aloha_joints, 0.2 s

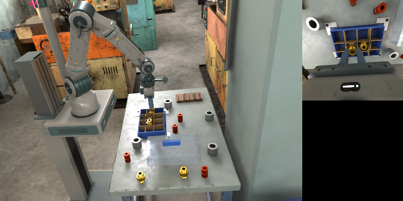R joints 39 22 43 131 -26 35 19, 423 -9 109, 1 0 -100, 8 -100 0, 23. Torso joints 566. Base. Camera 598 -1079 796, -14 84 -52, 99 9 -11
[0.681, 0.379, 0.749, 2.293, -0.459, 0.611, 0.338, 0.21, 0.566, 0.000, 0.000, 0.000]

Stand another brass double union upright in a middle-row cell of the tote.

[0.675, 0.365, 0.739, 2.342, -0.465, 0.571, 0.356, 0.16, 0.566, 0.000, 0.000, 0.000]
